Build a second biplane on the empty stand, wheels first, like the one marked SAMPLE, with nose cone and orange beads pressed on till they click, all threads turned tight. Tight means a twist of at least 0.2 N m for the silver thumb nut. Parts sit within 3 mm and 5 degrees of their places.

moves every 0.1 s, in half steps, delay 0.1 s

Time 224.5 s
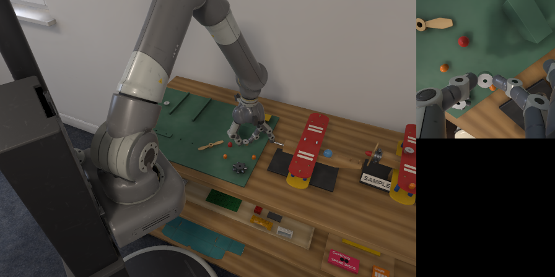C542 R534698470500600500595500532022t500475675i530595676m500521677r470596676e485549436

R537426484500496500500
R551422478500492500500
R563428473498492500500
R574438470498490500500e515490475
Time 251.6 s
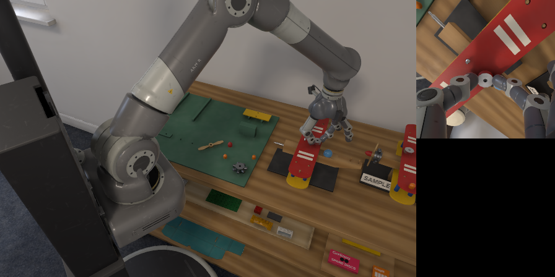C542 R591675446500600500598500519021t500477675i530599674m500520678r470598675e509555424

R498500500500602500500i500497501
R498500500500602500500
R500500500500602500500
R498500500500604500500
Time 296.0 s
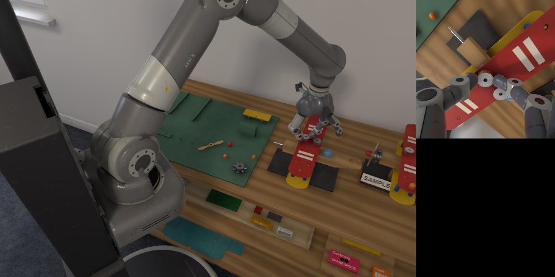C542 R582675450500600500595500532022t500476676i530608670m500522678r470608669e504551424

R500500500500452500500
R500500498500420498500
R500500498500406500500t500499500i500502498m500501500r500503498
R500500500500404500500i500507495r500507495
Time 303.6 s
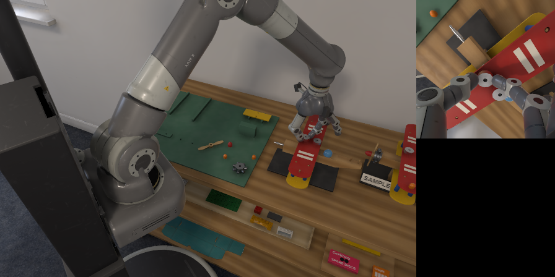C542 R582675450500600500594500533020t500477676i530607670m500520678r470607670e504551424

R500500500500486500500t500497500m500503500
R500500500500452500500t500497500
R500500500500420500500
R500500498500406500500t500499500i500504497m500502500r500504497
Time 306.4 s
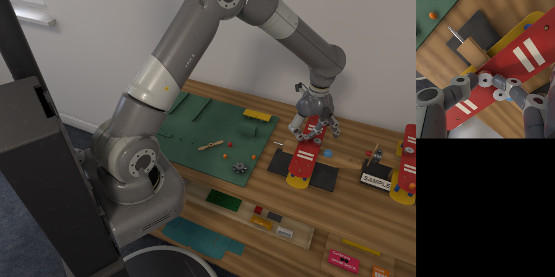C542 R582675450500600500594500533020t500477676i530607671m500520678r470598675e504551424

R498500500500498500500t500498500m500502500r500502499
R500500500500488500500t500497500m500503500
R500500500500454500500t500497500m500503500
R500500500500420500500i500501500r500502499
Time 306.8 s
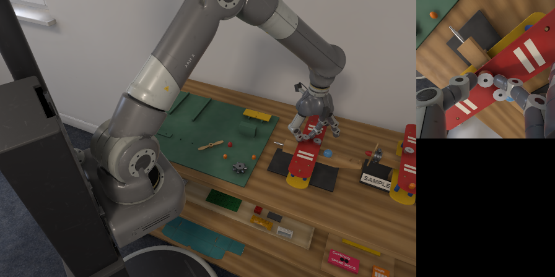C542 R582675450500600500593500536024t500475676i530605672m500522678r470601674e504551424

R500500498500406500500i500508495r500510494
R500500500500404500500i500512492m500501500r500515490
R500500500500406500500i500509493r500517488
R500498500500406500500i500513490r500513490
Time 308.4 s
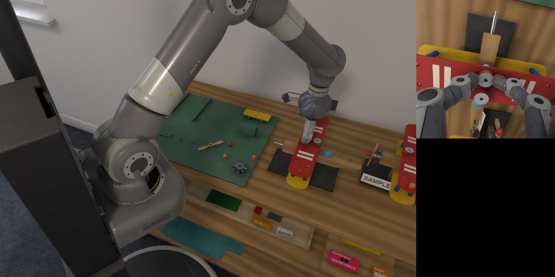C542 R582675450500600500532500595020t500477675i530615665m500520678r470617663e508550417

R500500500500596500500i500492505r500492505
R500500500500590500500t500507498m500488496r500495503
R500498500500556498500t500503499i500501500m500496499r500502499
R500498500500520498500t500499500i500505497m500501500r500505497
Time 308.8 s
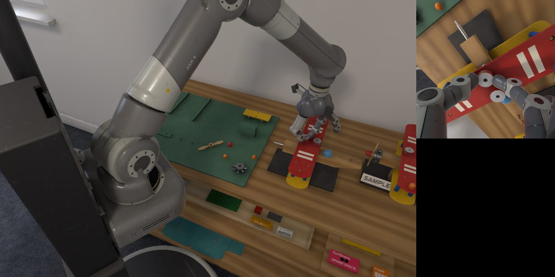C542 R582675450499600500592501540020t500477675i530606671m500520678r470607669e505551423

R500500500500500500500t500498500m500502500r500505497
R500500500500486500500t500497500m500503500
R500500500500452500500i500501499e504496490
R500500500500420500500t500498500
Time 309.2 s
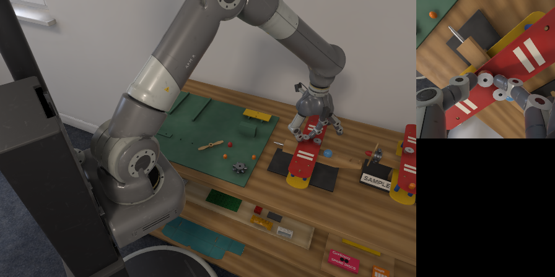C542 R582675450500600500593500536024t500475676i530610668m500523678r470612667e504551423

R500500500500406500500i500505497m500501500r500504497
R500500498500404500500t500499500i500509493m500501500r500508494
R500500500500404500500i500510493r500509493
R500500500500404500500m500501500r500508494
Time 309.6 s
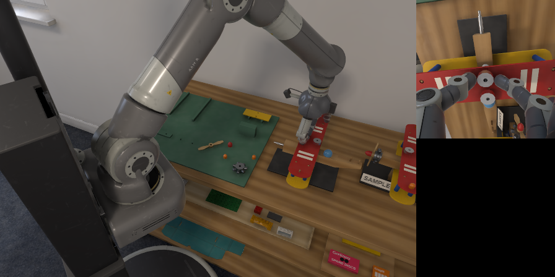C542 R582675450500600500558500582028t500473676i530613666m500524678r470614665e508549417

R500500500500406500500i500503497r500505496
R500500500500412500500t500504500i500507494m500495500r500504497
R500500500500444500500t500505500
R500500500500478500500t500505500m500495500
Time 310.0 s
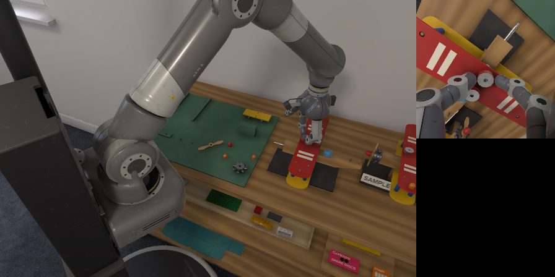C542 R582675450500600500487500599029t500473676i530617663m500525678r470623658e511549411

R500500500500498500500t500501500m500498499
R500500500500512500500t500504498i500500499m500493497r500498501
R500500500500548502500t500507497i500495504m500486495r500494505
R500500500500582502500t500510496i500492506m500483494r500492507e485502529
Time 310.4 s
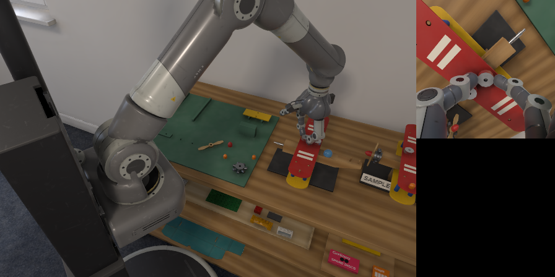C542 R582675450500600500473500596023t500476676i530624658m500522678r470624657e512549410

R500498500500594500500i500492506r500492506
R498498500500596498500i500492506r500492506
R498498500500598500500t500510497i500492505r500492506
R500498500500598500500i500492505r500492505
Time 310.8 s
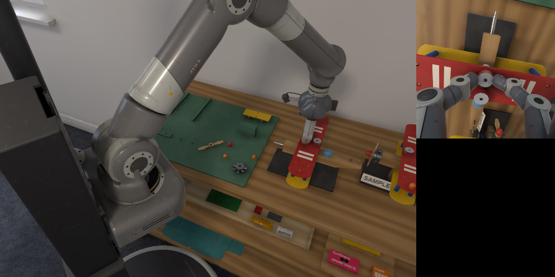C542 R582675450500600500532500595020t500477675i530616664m500520678r470616664e508549417

R500500500500596500500i500492505r500492505
R498498500500588500500t500507498i500495503m500488496r500495503
R500498500500556500500t500502499i500501499m500496499r500503499
R500500500500520500500t500499500i500505497m500501500r500506497
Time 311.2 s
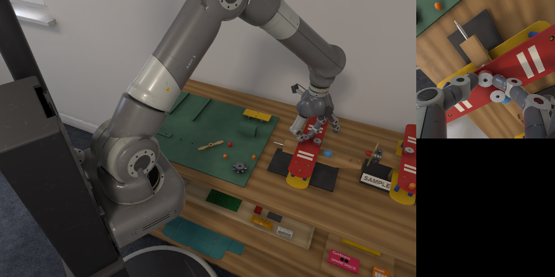C542 R582675450500600500588500548020t500477675i530607669m500520678r470607670e505551423

R500498500500500500500t500498500m500502500r500505497
R500500500500486500500t500497500m500503500
R500500500500452500500r500502498
R500500500500420500500r500504497
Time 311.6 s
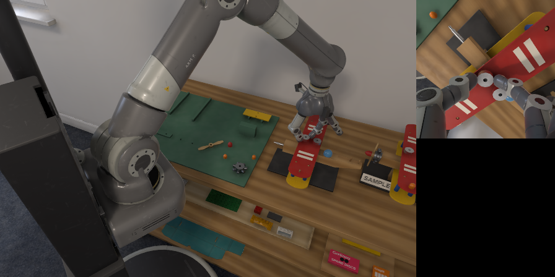C542 R582675450500600500593500536025t500475676i530611667m500523678r470611668e505551423

R500500500500408500500i500506496m500502500r500509493
R500500500500404500500i500509493r500508494e513496477
R500500500500404500500i500510492r500507495
R500498500500406500500t500499500i500508494r500505496
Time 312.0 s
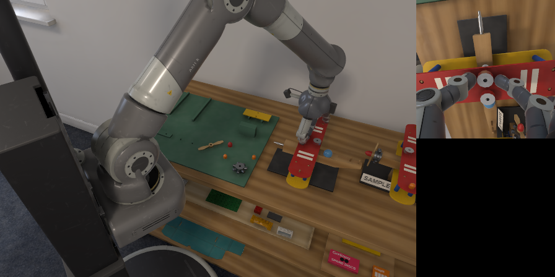C542 R582675450500600500550500587029t500473676i530615664m500525678r470614666e508550418

R500498498500406500500i500505496r500505496
R500500498500410500500t500504500i500504497m500495500r500508493
R500500500500442500500t500505500
R500500500500478500500i500501499m500495500
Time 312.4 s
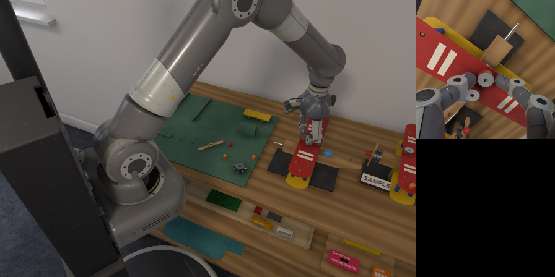C542 R582675450500600500479500598029t500473676i530623658m500525678r470620661e511549411

R500500500500498500500t500502500m500499499
R500500500500514500500t500503499i500498502m500493497r500501499
R500502500500548500500t500507497i500493506m500487495r500498502
R498500500500580500500t500509497m500482494r500493505
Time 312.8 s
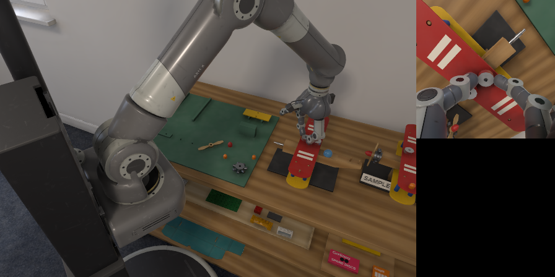C542 R582675450500600500474500596023t500476676i530624657m500523678r470622659e511549411

R498500500500596500500i500493506m500484494r500491507
R500500500500598500500t500509497i500492506m500484495r500491506
R500500500500596500500i500492506r500496503e480504533
R500500500500596500500i500492506r500499501
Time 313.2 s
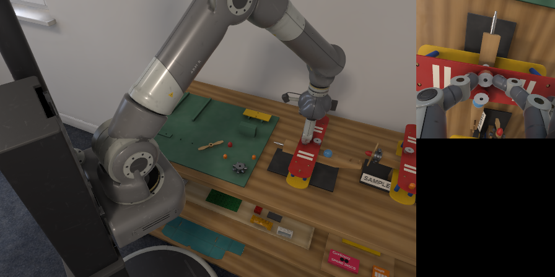C542 R582675450500600500541500591020t500477675i530617664m500521678r470610669e509549416

R500500500500596500500i500492505r500501499
R500500500500590500500t500510497i500493504
R498500500500554500500
Ri500495503r500497502
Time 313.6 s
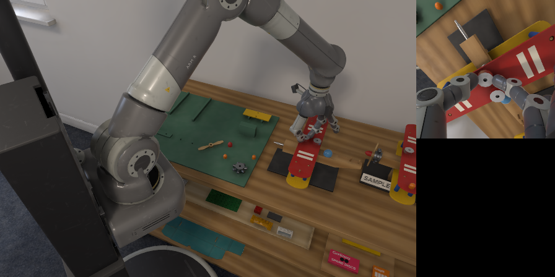C542 R582675450500600500591501540020t500477675i530606671m500520678r470608670e505551423

R500500500500502500500i500494503r500495503
hold
hold
Rt500507498m500488496r500499500
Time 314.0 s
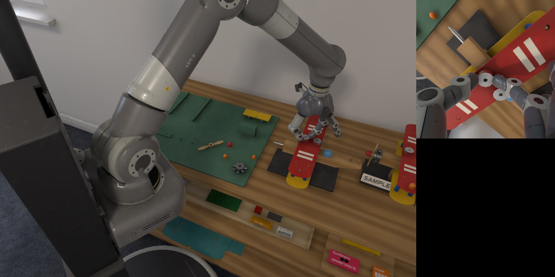C542 R582675450500600500594501533020t500477675i530599675m500521678r470603673e504551424

R500500500502502498500t500502499i500501500m500496499r500501500
R500500500500500498500t500499500i500502499m500501500r500502499
R500500500500488500500t500498500m500502500
R500500502500454500500t500497500m500503500
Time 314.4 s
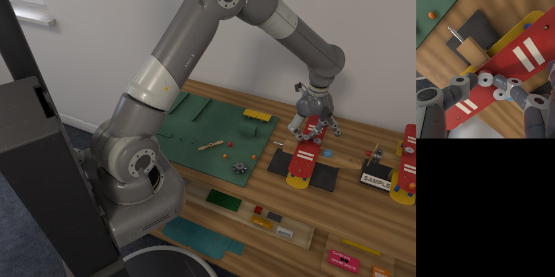C542 R582675450500600500594500534023t500476676i530600674m500522678r470605672e504551424

R500500500500420500500t500497500
R500500498500406500500r500501499
R500500498500404500500i500509495m500502500r500508495
R500498500500404500500i500516490r500518488
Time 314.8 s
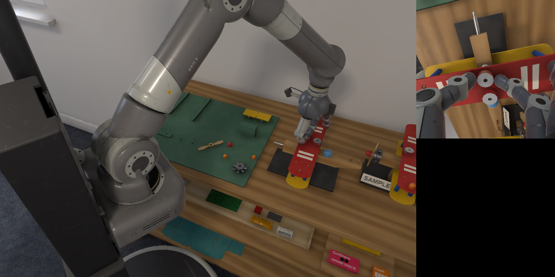C542 R582675450500600500558500582028t500473676i530601674m500524678r470599676e507550419

R500498500500406500500i500516489r500517488e513498479
R500500500500406500500i500514490r500520485
R500500500500410500500t500504500i500512491m500495500r500513489
R502500500500442500500t500505500m500494500r500510492
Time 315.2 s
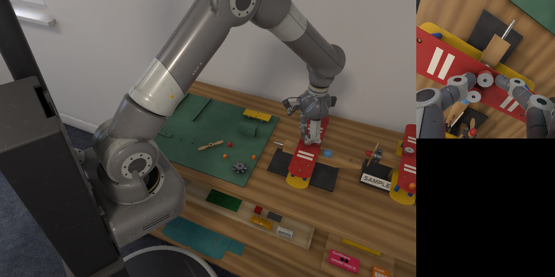C542 R582675450500600500496500600030t500473676i530617663m500525678r470615665e510549413

R500500500500478500500
R498502500500498500500t500501500m500498499
R500500500500514500500t500503499i500500499m500493497r500499501
R500500500500548500500t500507497i500496503m500487495r500495504
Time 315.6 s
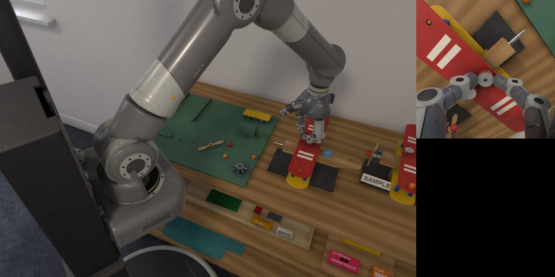C542 R582675450500600500471500596023t500476676i530624658m500522679r470625657e512549410

R500502500500580500500t500510496i500492506m500483493r500491507
R500500500500594500500i500492506m500484494r500492507
R500500500500598502500t500510497i500495504r500492506
R500500500500598500500i500498502r500492506
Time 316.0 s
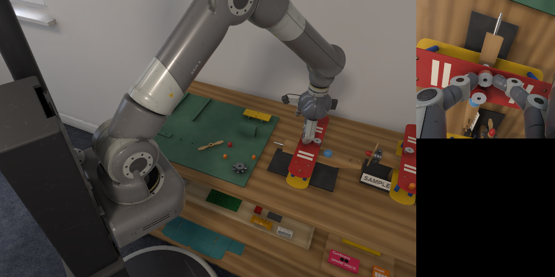C542 R582675450500600500532500595020t500477675i530610669m500520677r470617663e509549415

R498500500500596500500m500484495r500492506
R498500500500596500500i500499500r500492505
R500500500500590500500t500507498m500488496r500495503e480508533
R500500500500556500500t500502499m500496498r500501499
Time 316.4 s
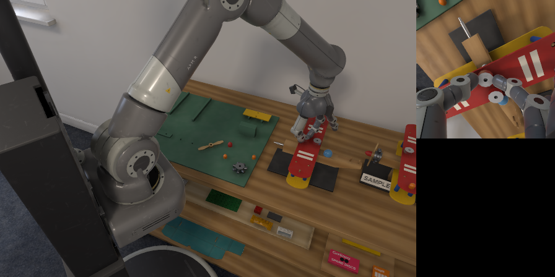C542 R582675450500600500588500548020t500477675i530608670m500520678r470607670e506550421

R500500500500520500500t500499500m500501500r500506496
R500500500500500500500t500498500i500499501m500502500
R500500500500486500500t500497500m500502500r500503498
R500498500500452500500
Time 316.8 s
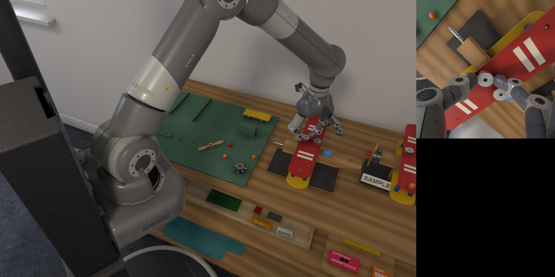C542 R582675450500600500594500534024t500475676i530608670m500523678r470611668e504551424

R500498500500420500500i500501500
R500500500500406500500i500508494m500502500r500505496
R500502500500404500500t500499500i500512491r500509493
R500500500500406500500r500510492
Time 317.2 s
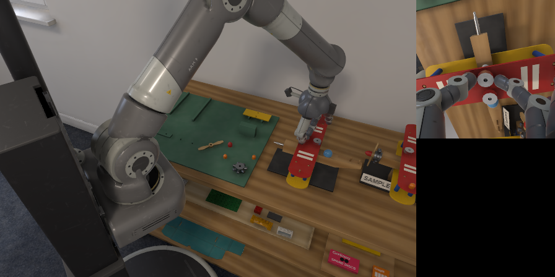C542 R582675450500600500557500582028t500473676i530611668m500524678r470614666e507550419

R500498500500406500500i500510492r500508494
R500498500500406500500i500507494r500505496
R500500500500412500500t500504500m500496500r500504497
R500502498500442500500i500503497m500495500
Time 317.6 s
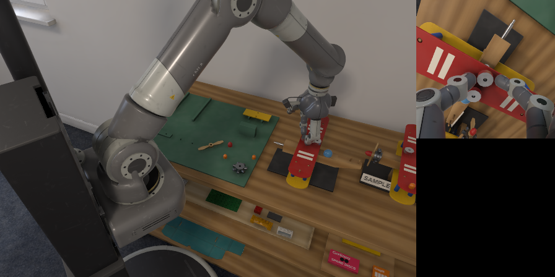C542 R582675450500600500496500600029t500473676i530622660m500525678r470623658e511549412

R500502498500476500500t500504500
R500500500500498500500t500504500m500499500
R500500500500514500500t500503499i500499501m500494498r500500499
R500500500500548500500t500507498i500494505m500488496r500497503e489502519
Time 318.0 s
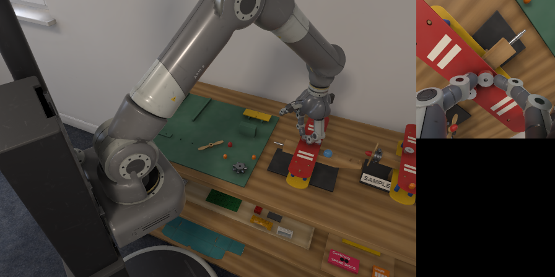C542 R582675450500600500470500595023t500476676i530624657m500522678r470624658e512549410

R500500500500582500500t500509496i500493506m500483493r500493506
R500500500500594500500i500492506r500492507
R500500500500596500500t500510496i500492506m500484494r500491507
R500498500500598500500t500510497i500492506r500492506
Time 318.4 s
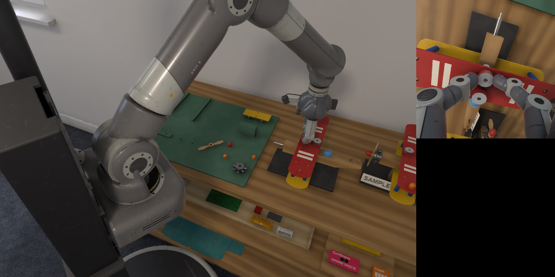C542 R582675450500600500532500595020t500477675i530617663m500521677r470616665e509549415

R500498500500596500500i500492505r500494504
R500500500500596500500i500492505
R500500500500590500500t500508498i500495503m500488496r500499501
R500498500500556498500t500503499i500502499m500496499r500502499
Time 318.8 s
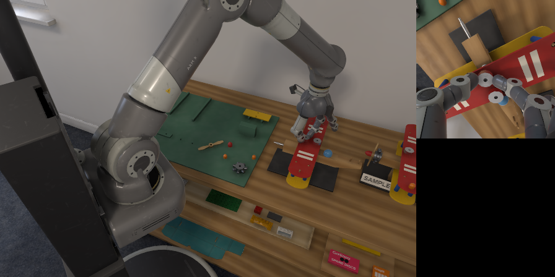C542 R582675450500600500588501547020t500477675i530608669m500521677r470608670e506551421

R500498500500520498500t500499500i500505497m500501500r500503498
R500498500500500500500t500498500m500502500
R500500500500486500500t500497500m500502500
R500500500500452500500e504496490
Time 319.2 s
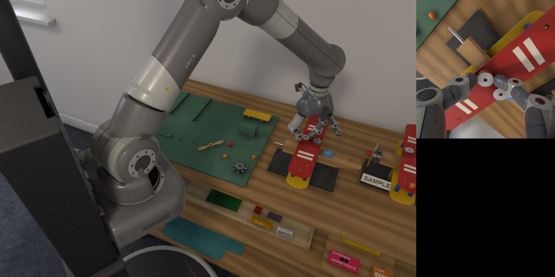C542 R582675450500600500594500534024t500475676i530611667m500523678r470609670e504551423

R500500500500420500500m500501500
R500500500500406500500i500505496m500502500r500507495
R500500498500404500500i500509494r500510492
R500500500500404500500t500499500i500510492r500508494
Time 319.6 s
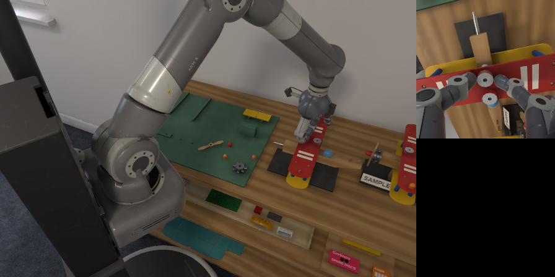C542 R582675450500600500565500576027t500473676i530612666m500524678r470609670e507550419

R500500500500404500500i500508494m500501500
R500498500500406500500r500505496
R500500500500412502500t500504500i500504496m500496500r500511490
R500500500500442500500t500505500m500495500
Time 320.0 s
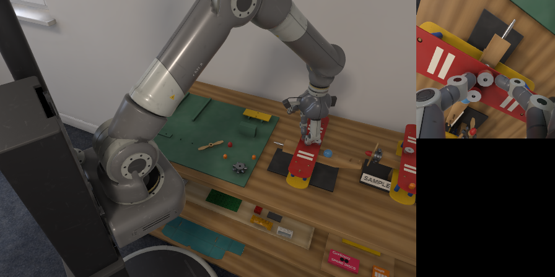C542 R582675450500600500487500599029t500473676i530622659m500525678r470614666e510549412

R500502500500478500500i500502498
R498500500500498500500t500502500m500499500r500507494
R500500500500514500500t500503499i500503497m500494498r500505496
R500500500500548500500t500507497i500499501m500488495r500501499
